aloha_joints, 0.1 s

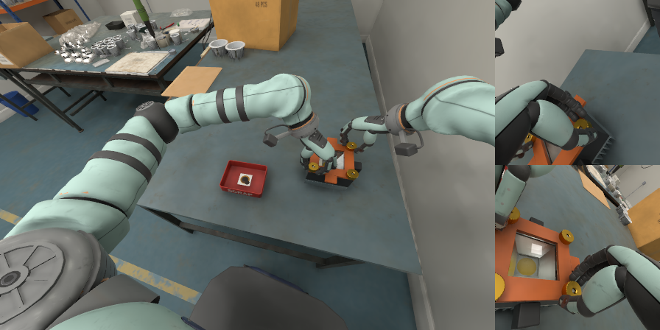R joints 90 60 -70 99 103 -58 18, 586 -90 86, 0 0 -100, 55 84 0, 24, tips 14 21 104, 18 56 104, 3 59 105. L joints 86 45 -60 101 120 -76 -8, 482 -6 86, -1 0 -100, 15 99 0, 21, tips 16 -22 105, 18 -54 105, 3 -58 105. Torso joints 132. Base. Camera 215 32 465, 49 29 -82, 36 -92 -11
[1.498, 0.786, -1.045, 1.771, 2.098, -1.326, -0.143, 0.26, 0.016, -0.022, 0.105, 0.018, -0.054, 0.105, 0.003, -0.058, 0.105, 1.576, 1.043, -1.218, 1.725, 1.796, -1.019, 0.315, 0.30, 0.014, 0.021, 0.104, 0.018, 0.056, 0.104, 0.003, 0.059, 0.105, 0.132, 0.000, 0.000, 0.000]

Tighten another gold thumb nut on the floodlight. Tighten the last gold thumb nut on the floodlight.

[1.525, 0.795, -1.038, 1.774, 2.128, -1.342, -0.126, 0.41, 0.014, -0.015, 0.105, 0.018, -0.061, 0.105, 0.003, -0.064, 0.105, 1.600, 1.051, -1.211, 1.729, 1.825, -1.044, 0.325, 0.42, 0.014, 0.016, 0.104, 0.018, 0.062, 0.104, 0.003, 0.064, 0.105, 0.133, 0.000, 0.000, 0.000]
